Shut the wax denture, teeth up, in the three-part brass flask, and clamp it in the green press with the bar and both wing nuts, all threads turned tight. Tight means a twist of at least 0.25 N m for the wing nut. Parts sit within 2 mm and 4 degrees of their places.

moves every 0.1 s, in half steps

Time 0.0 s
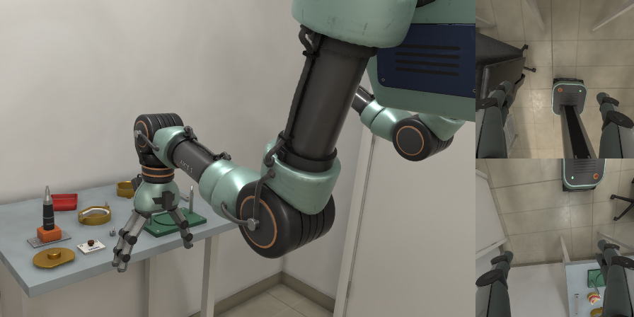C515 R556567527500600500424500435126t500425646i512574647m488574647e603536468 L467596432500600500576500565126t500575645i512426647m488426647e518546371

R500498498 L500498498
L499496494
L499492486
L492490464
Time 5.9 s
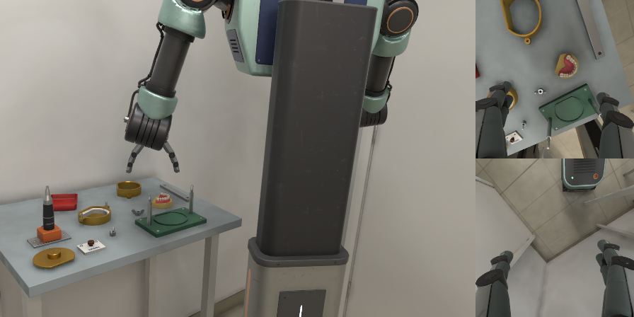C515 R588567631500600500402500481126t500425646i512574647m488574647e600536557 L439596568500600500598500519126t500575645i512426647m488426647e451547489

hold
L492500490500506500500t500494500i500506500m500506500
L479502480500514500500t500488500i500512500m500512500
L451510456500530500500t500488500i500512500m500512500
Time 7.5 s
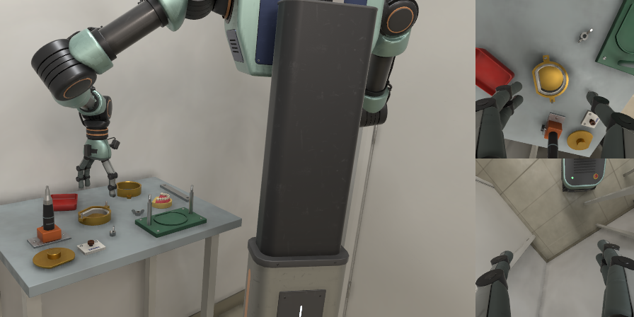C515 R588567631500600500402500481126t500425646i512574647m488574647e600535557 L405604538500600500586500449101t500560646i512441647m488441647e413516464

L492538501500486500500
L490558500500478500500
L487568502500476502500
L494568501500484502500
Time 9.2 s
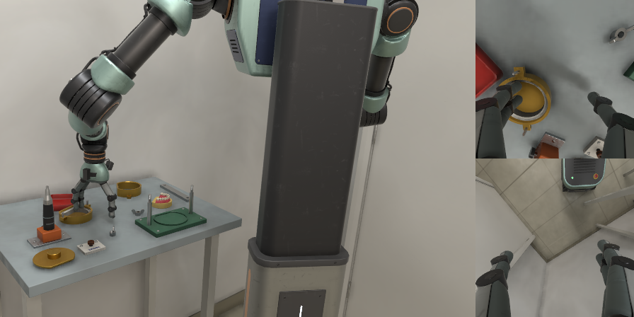C515 R588568631500600500402500481126t500425646i512574647m488574647e600536557 L402621538499600501593502464103t500561646i512441648m488441647e424529468

L474468495498498498500i500500499
L454490496498496500500i500498499
L442514497500494500500i500497499
L441528499500494500500i500498499
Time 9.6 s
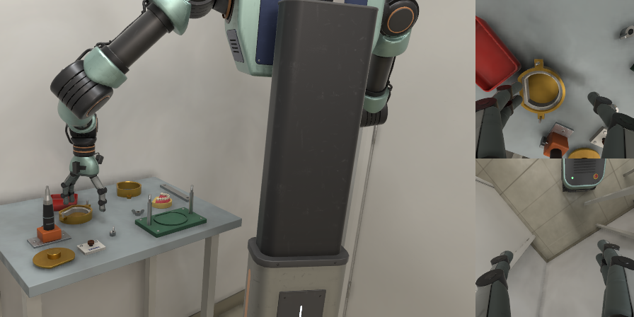C515 R588567631500600500402500481126t500425646i512574647m488574647e600536557 L395617538500600500594500465102t500561646i512442648m488441647e419526470

L462534499
L486530499
L500518498
L503508496
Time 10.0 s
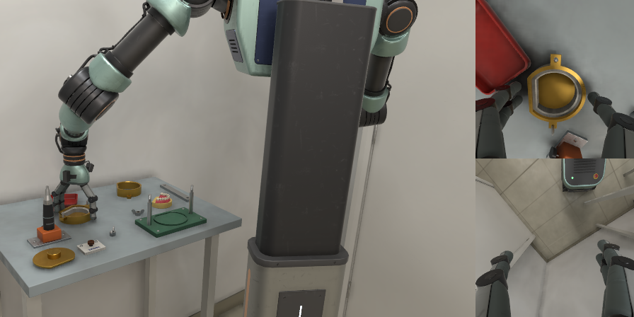C515 R588567631500600500402500481126t500425646i512574647m488574647e600536557 L388624538500600500595500468103t500561646i512441647m488441647e422529475

hold
hold
hold
hold
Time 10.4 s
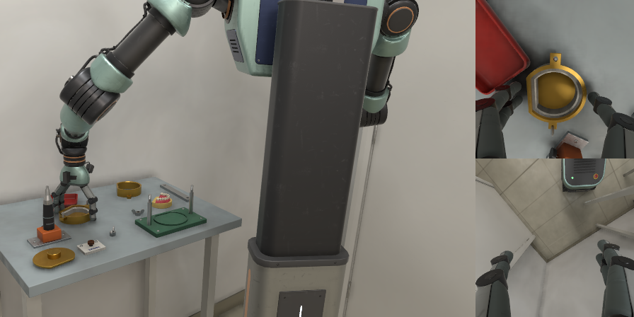C515 R588567631500600500402500481126t500425646i512574647m488574647e600536557 L388625538500600500595500467103t500561646i512441647m488441647e422529476

hold
hold
L504496499
hold
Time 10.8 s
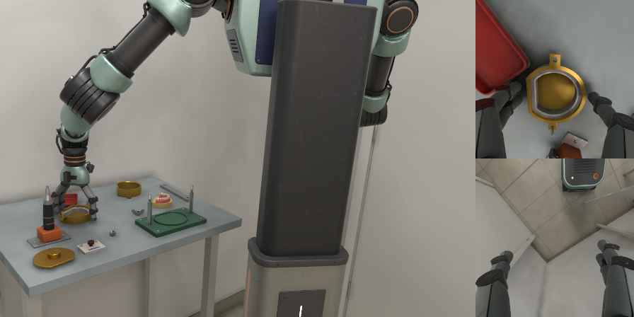C515 R588567631500600500402500481126t500425646i512574647m488574647e600535557 L388625538500600500595500468103t500561646i512441647m488441647e422529475

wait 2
Lt500491500i500508500m500507500
Lt500487500i500511500m500511500
Li500511500m500511500
Lt500493500i500511500m500511500
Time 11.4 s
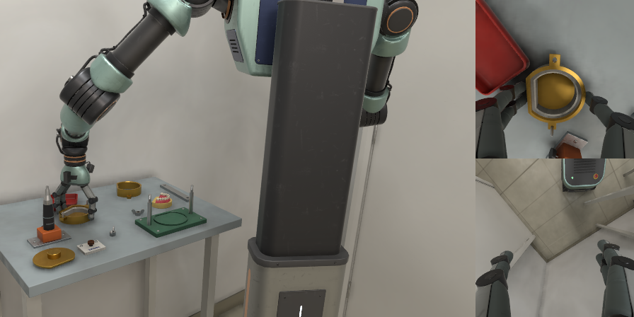C515 R588567631500600500402500481126t500425646i512574647m488574647e600536557 L389625538500600500595500468084t500552646i512450647m488450647e422529475

Lt500506500i500499500m500499500
Lt500494501i500508500m500507500
Lt500478499i500517499m500517499
Lt500467496i500526497m500525497
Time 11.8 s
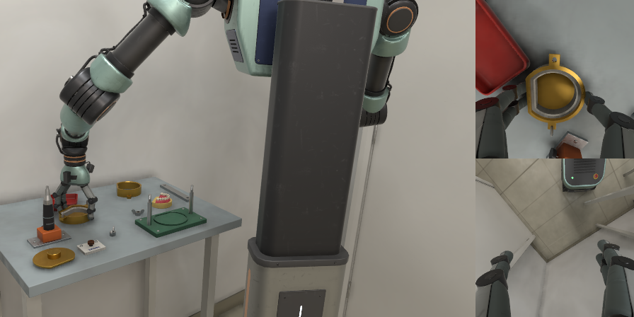C515 R588567631500600500402500481126t500425646i512574647m488574647e600536557 L388625538500600500595500467080t500551646i512453647m488454647e422529475

hold
Lt500465493i500530495m500529495
L506492499t500465493
L516482499500502500500
L538456501500508500500m500529495
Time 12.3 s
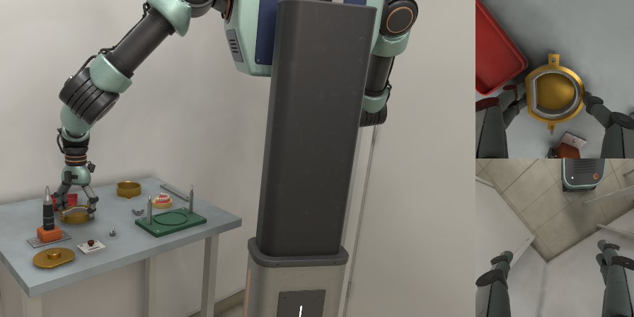C515 R588567631500600500402500481126t500425646i512574647m488574647e600536557 L390624538500600500594500467078t500549646i512454647m488454647e422529474

L569426501500514500500
L595402501500518500500
L616388501500522500500
L628390503500526500500
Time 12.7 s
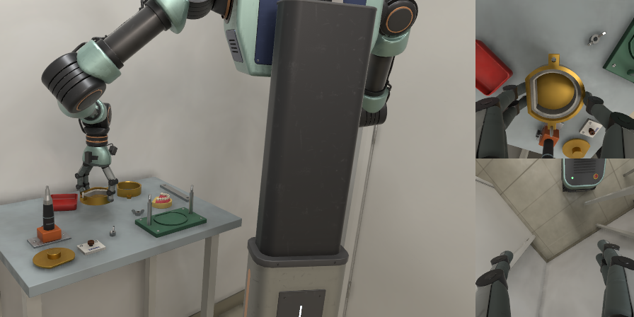C515 R588567631500600500402500481126t500425646i512574647m488574647e600536557 L407606539499600500590500456078t500549646i512454647m488454647e417520464

L635410505500528498500
L633438504500526498500
L623466504500524498500
L615484505500522500500
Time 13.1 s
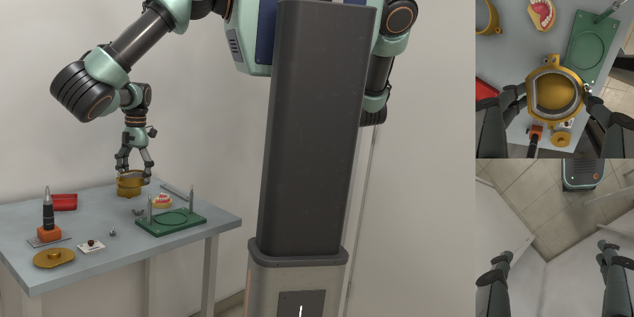C515 R588567631500600500402500481126t500425646i512574647m488574647e600535557 L434593540500600500579500439078t500550646i512454647m488454647e427528460

L607496503500520500500
L603500503500520500500
L589508502500518500500
L563528501500512500500
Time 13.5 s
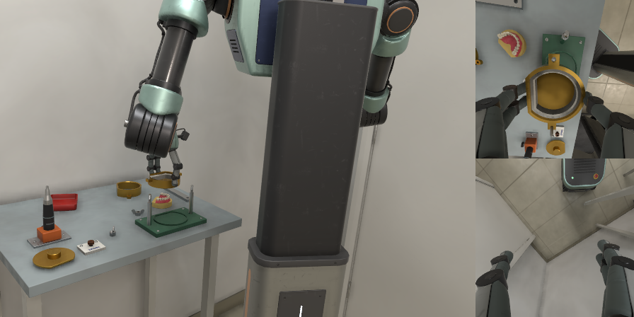C515 R588567631500600500402500481126t500425646i512574647m488574647e600536557 L453593540499600500571501430078t500550646i512454647m488454647e462544461

L533550498498506498500
L511574498
L498580498
L498578498502500500500
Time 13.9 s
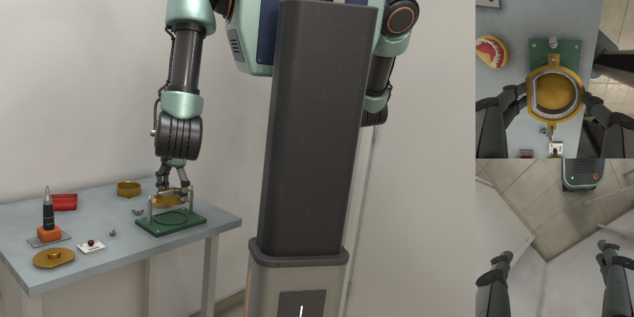C515 R588567631500600500402500481126t500425646i512574647m488574647e600535557 L459608541500600499568499427078t500550646i512454647m488454647e472545462

L500560498
L502534498
L502512498
L500502498
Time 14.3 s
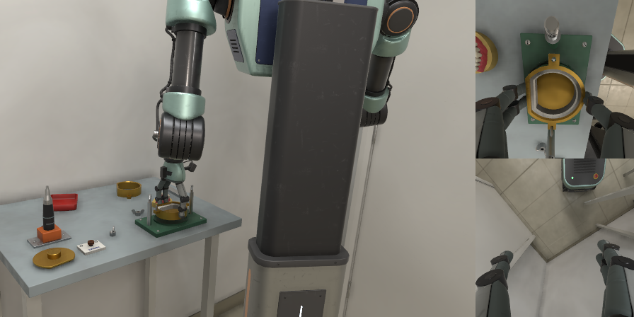C515 R588567631500600500402500481126t500425646i512574647m488574647e600535557 L459618541500600500568500427078t500550646i512454647m488454647e473545463

hold
hold
L500496498
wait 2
L500496498
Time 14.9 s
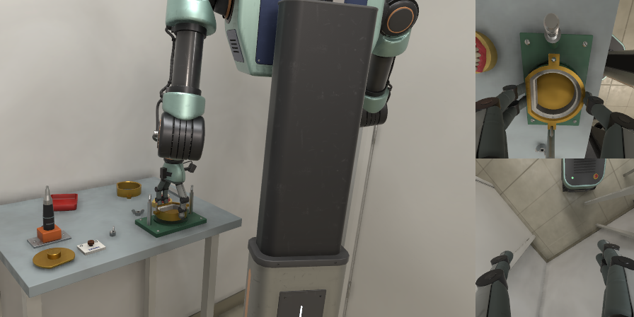C515 R588567631500600500402500481126t500425646i512574647m488574647e600535557 L459618541500600500568500427078t500550646i512454647m488454647e473545463

hold
L498500500
L498504500
L498508498
L500510498
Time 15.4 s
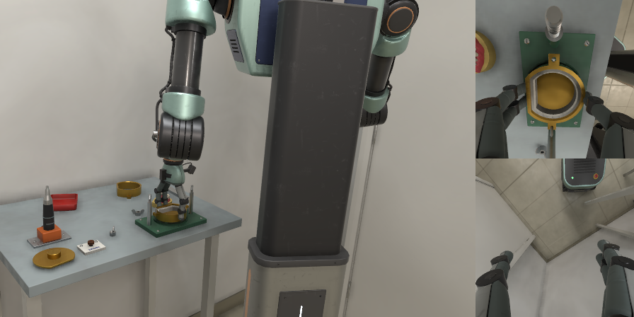C515 R588567631500600500402500481126t500425646i512574647m488574647e600535557 L459620541500600500568500427078t500550646i512454647m488454647e473546464

L500508498
hold
L500498498
hold
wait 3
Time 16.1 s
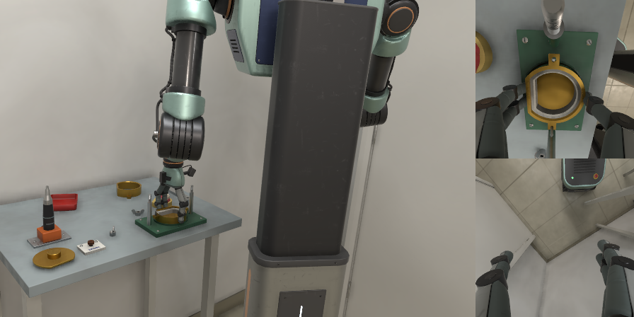C515 R588567631500600500402500481126t500425646i512574647m488574647e600535557 L459621541500600500568500427078t500550646i512454647m488454647e473546464

hold
L498498498
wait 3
L500498498t500482499i500515499m500515499
Lt500499500i500500501m500500501
L500496498t500501500i500498500m500498500
L500494498t500502500i500497500m500497500
L500486498t500503500i500497500m500497500
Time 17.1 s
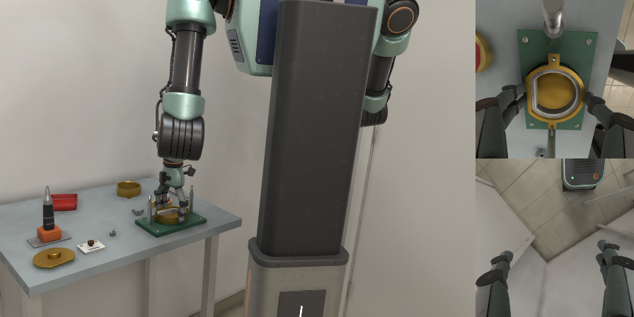C515 R588567631500600500402500481126t500425646i512574647m488574647e600535557 L459621540500600500568500427083t500552645i512452647m488452647e473546464

L500474498t500507500i500493500m500492500
L498462498i500492500m500492500
L495458503t500503500
L485472524
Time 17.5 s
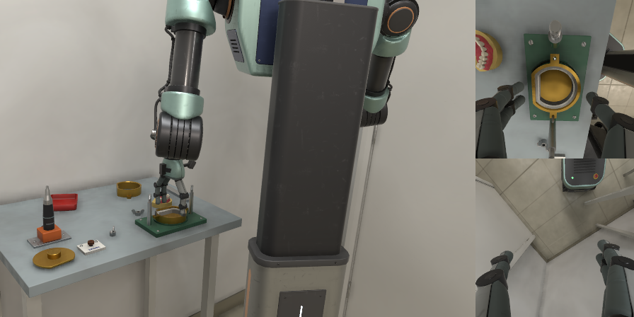C515 R588567631500600500402500481126t500425646i512574647m488574647e600535557 L459615541500600500568500427096t500558645i512445647m488445647e472545463

L471488549
L453498577
L439504597
L436514604
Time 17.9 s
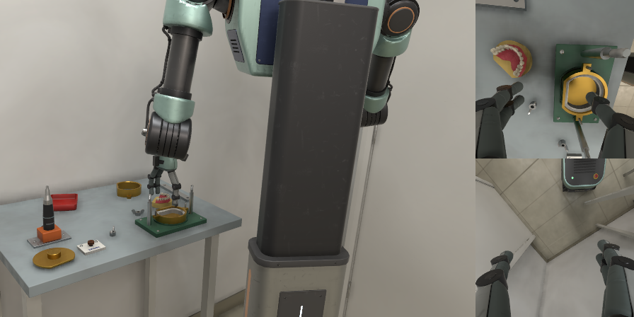C515 R588567631500600500402500481126t500425646i512574647m488574647e600535557 L450613556500600500568500427097t500558646i512443647m488444647e463548478

L445526591
L464526561
L480520533
L492510509
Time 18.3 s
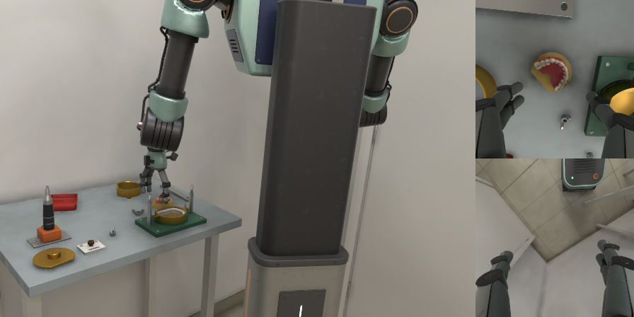C515 R588568631500600500402500481126t500425646i512574647m488574647e600536557 L441618570500600499568499427097t500558646i512443647m488444647e458548493

hold
L500498498
hold
hold
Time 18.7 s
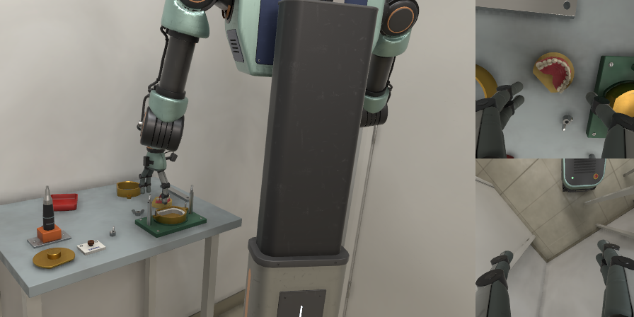C515 R588567631500600500402500481126t500425646i512574647m488574647e600536557 L441619571500600500568500427097t500558646i512443647m488444647e458548494

hold
B502498497
B505494491
B508491487
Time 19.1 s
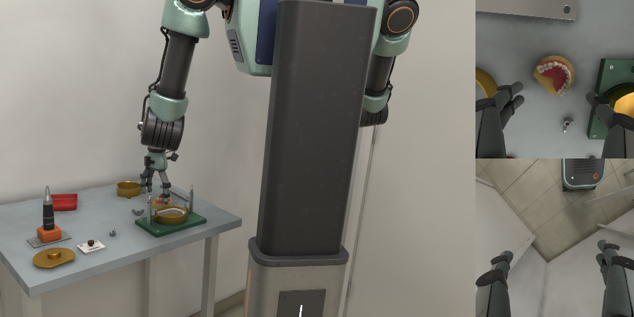C515 R590567631500600500402500482126t500425646i512574647m488574647e602536557 L442619573500600500567500426097t500558646i512443647m488444647e459548496

B506493490
hold
hold
hold
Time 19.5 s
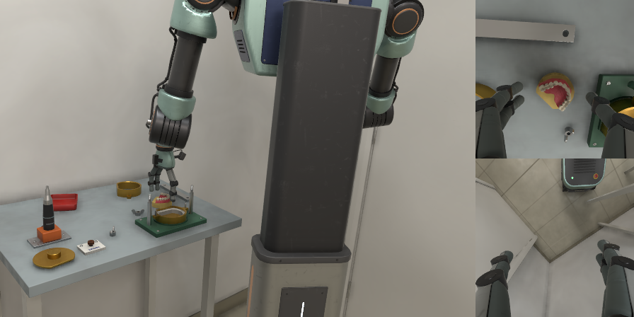C515 R596568634499600499401499484126t500425646i512574647m488574647e605536558 L447619578500600500566500425097t500558646i512443647m488444647e461548499

hold
hold
hold
hold
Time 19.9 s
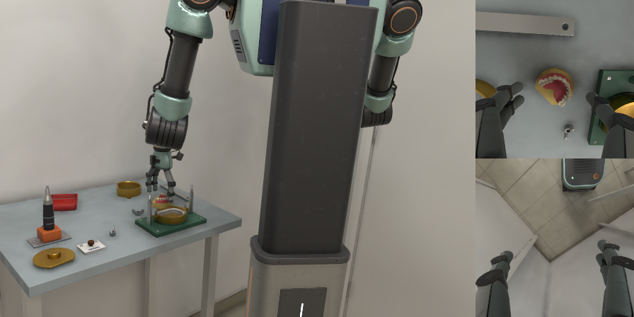C515 R594567632500600500401500484126t500425646i512574647m488574647e604536558 L445619576500600500566500425097t500558646i512443647m488444647e460548499

hold
hold
hold
L498496498500504500500t500491500i500507500m500507500
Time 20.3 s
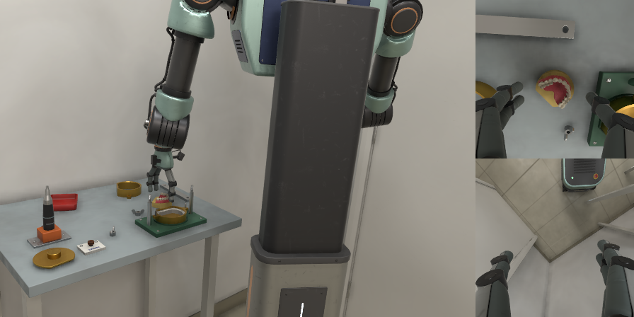C515 R594567632500600500401500484126t500425646i512574647m488574647e605536558 L446619577500600500566500425097t500558646i512443647m488444647e461548499

L500494500500512500500t500487500i500511500m500511500
L502488500500530500500t500489500i500511500m500511500
L504482501500550500500t500499500i500501500m500501500
L502476500500568500500t500490500i500508500m500508500
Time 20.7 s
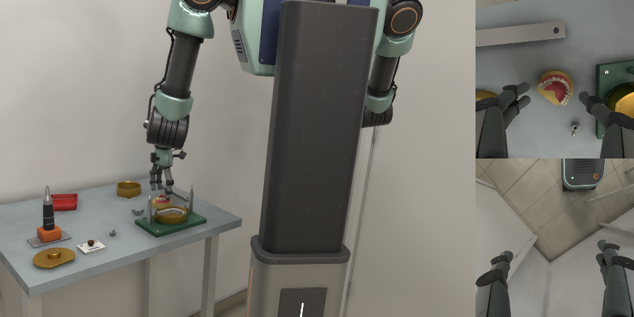C515 R594567632500600500401500484126t500425646i512574647m488574647e604536558 L446617577500600500549500413076t500547646i512453647m488454647e461548499

L502472500500578500500t500503500i500503500m500502500
L502472500500574500500t500500499
L502478498500560500500t500497499i500504499m500504499
L502484498500540500500t500483498i500513498m500513498
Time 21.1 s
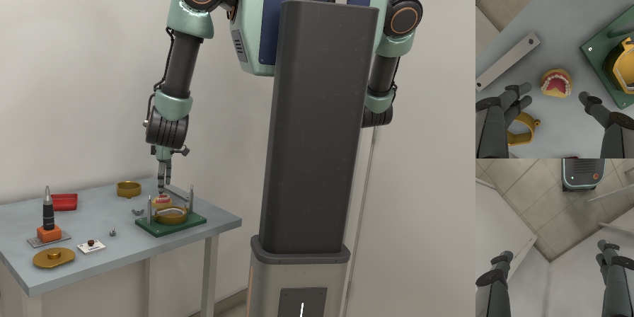C515 R594567632500600500401500484126t500425646i512574647m488574647e604536558 L446612577500600500505500400073t500546645i512457647m488456647e460548499

L500490498500520500500t500500501i500499500m500499500
L500494500500508500500t500505501
L500498498
hold
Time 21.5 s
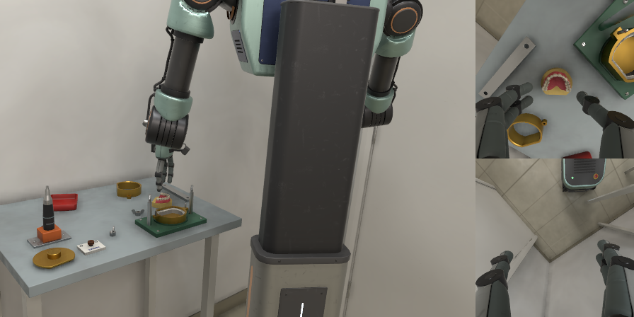C515 R594567632500600500401500484126t500425646i512574647m488574647e604536558 L446611577500600500490500401069t500544646i512457647m488457647e460548499

L500500498
R500498498
hold
L500500498
L500504498
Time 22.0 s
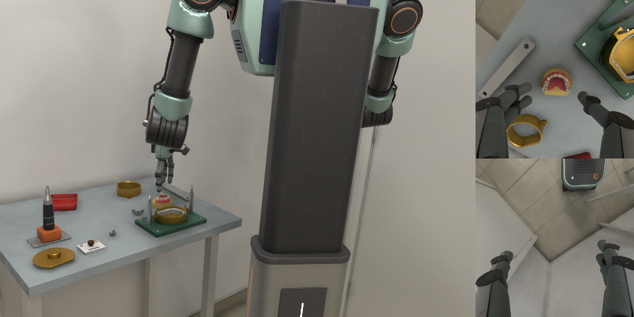C515 R594567632500600500401500484126t500425646i512574647m488574647e604536558 L446611577500600500490500400071t500545646i512457647m488456647e460548499

L501512496
L499524496
L497534493500498500500
L499534496
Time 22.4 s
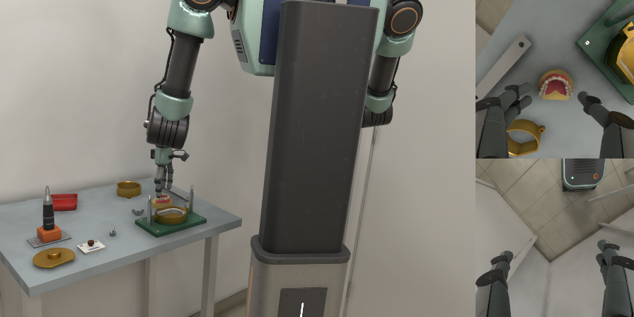C515 R594567632500600500401500484126t500425646i512574647m488574647e604536558 L446617577500600500491500400071t500545646i512457647m488456647e461548499

L500530498
L500518498
L498508498
L501502496
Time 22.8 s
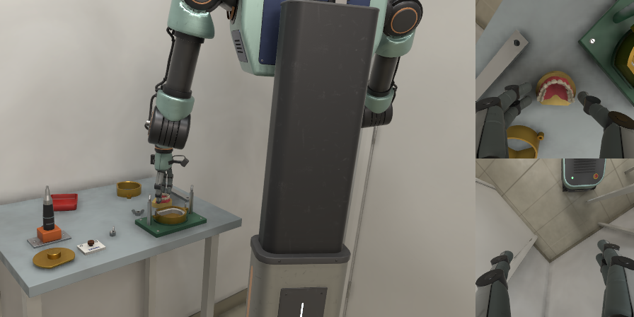C515 R594567632500600500401500484126t500425646i512574647m488574647e604536558 L446621577500600500491500400071t500545646i512457647m488456647e461548500

hold
L500498498
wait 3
Lt500492500i500508500m500508500
Lt500489500i500512500m500512500
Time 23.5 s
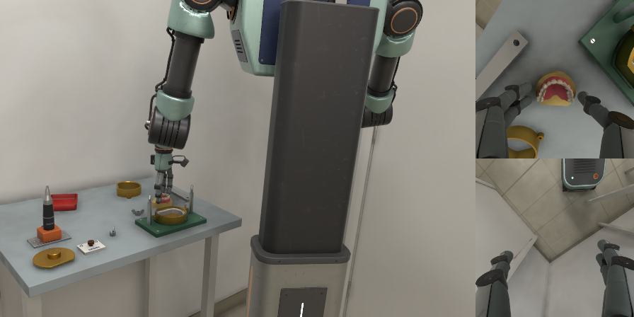C515 R594567632500600500401500484126t500425646i512574647m488574647e604536558 L446621577500600500491500400069t500544646i512458647m488457647e461548500

Lt500489500i500512500m500512500
Lt500499500i500501500m500501500
Lt500497499i500500499m500502499
Lt500493498i500503499m500505499
Lt500489498i500506499m500508499
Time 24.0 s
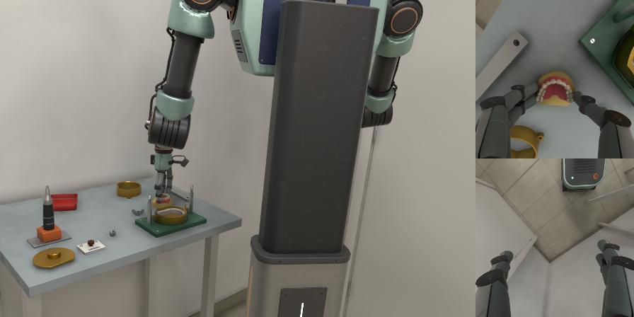C515 R594567632500600500401500484126t500425646i512574647m488574647e604536558 L446621577500600500491500400053t500536645i512467646m488464647e461548500

Lt500491498m500508499
L501492494500502500500t500489498i500507499m500512498
L505482485500508500500t500489498m500513498
L513462464500520500500
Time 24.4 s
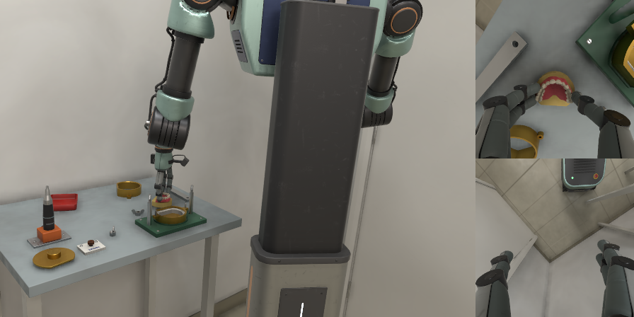C515 R594567632500600500401500484126t500425646i512574647m488574647e604536558 L446620576500600500489500401049t500534645i512470646m488464647e461548498

L524436433500536500500
L533430408500550500500
L540444392500562498500
L541474390500562498500
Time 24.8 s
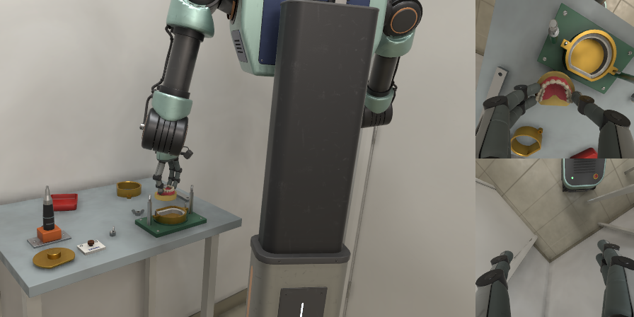C515 R594567632500600500401500484126t500425646i512574647m488574647e604536558 L453607558500600500456500410049t500534645i512470646m488465647e462547479

L537500399500558500500
L528514424500544500500
L519516453498528500500
L510512477498514500500
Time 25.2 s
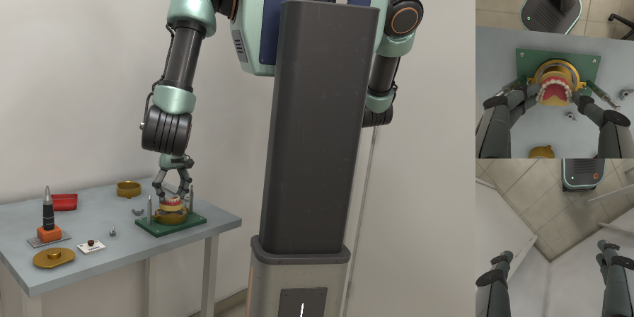C515 R594567632500600500401500484126t500425646i512574647m488574647e604535558 L459609542500600500429500429049t500534645i512470646m488465647e466543463

L503506492
hold
hold
hold
hold
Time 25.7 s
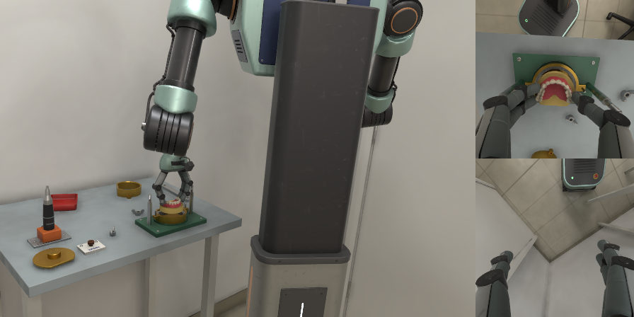C515 R594567632500600500401500484126t500425646i512574647m488574647e604535558 L459610541500600500428500431049t500534645i512470646m488465647e467543462

hold
hold
L498500498
L499502496
L501504496500498500500
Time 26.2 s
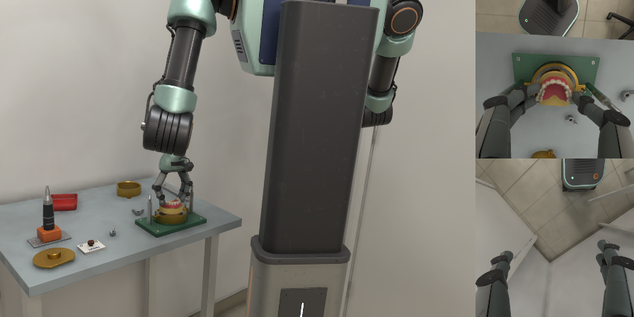C515 R594567632500600500401500484126t500425646i512574647m488574647e604535558 L459610541500600500428500431049t500534645i512470646m488465647e466543462

L501510496
L500516498
L500518498
L500518500
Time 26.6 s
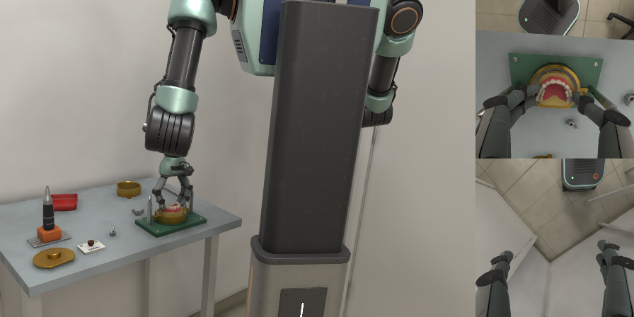C515 R594567632500600500401500484126t500425646i512574647m488574647e604535558 L459614541500600499429500430049t500534645i512470646m488465647e467543463

L500516498
L500512498
L500506498
L500502498
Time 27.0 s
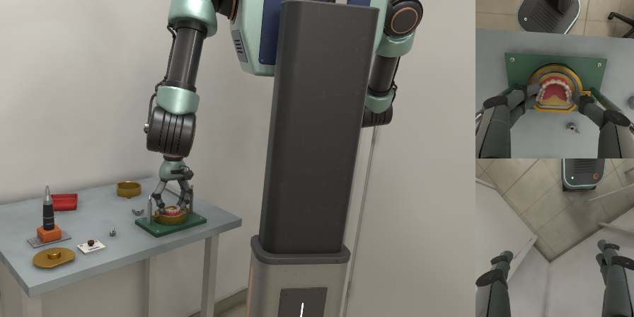C515 R594567632500600500401500484126t500425646i512574647m488574647e604535558 L459616541500600500429500430049t500534645i512471646m488465647e468543463

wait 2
Lt500494499i500503499m500506499
L500498498t500501500i500500501m500501500
L500496498t500502500i500498500m500498500
L500494498t500503500i500497500m500497500
L498486500t500503500i500496500m500496500
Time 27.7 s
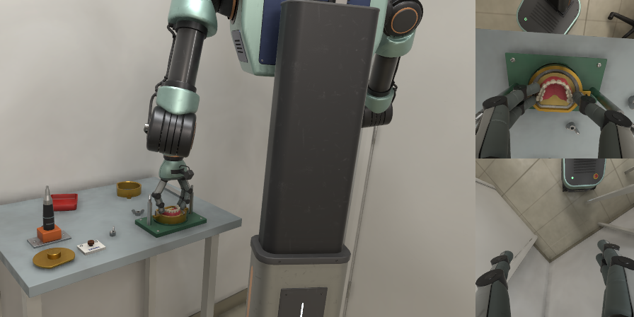C515 R594567632500600500401500484126t500425646i512574647m488574647e604535558 L459616541500600500429500430053t500536645i512469646m488463647e468543463

L495476503500502500500t500505500i500492500m500495500
L482464519500506500500i500493500m500498500
L466458541502510500500i500494500
L447470566500514500500t500501500
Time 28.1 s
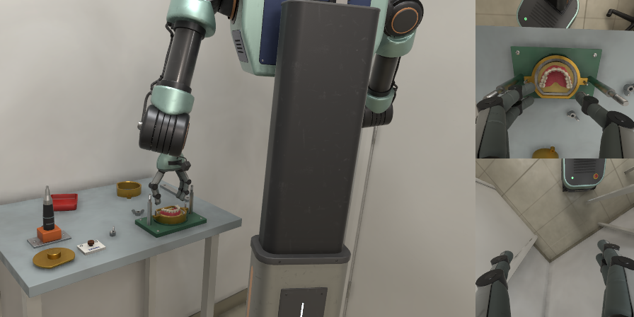C515 R595567632500600500401500484126t500425646i512574647m488574647e604535558 L456609545500600500426500433063t500541645i512462646m488460647e462544466

L431486587500518500500
L421496599500520500500
L420498601500522500500
L421498599500522500500
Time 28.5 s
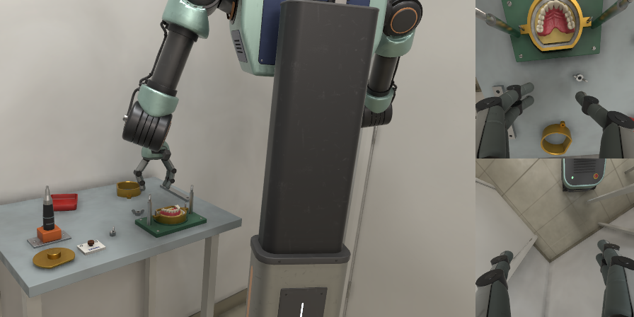C515 R594567633500600500401500484126t500425646i512574647m488574647e604535558 L440608565501600499417500444064t500541645i512460646m488460647e450545486

L421496599502522500500
L423498598502522500500
L421498599502522502500
L428506591500520502500
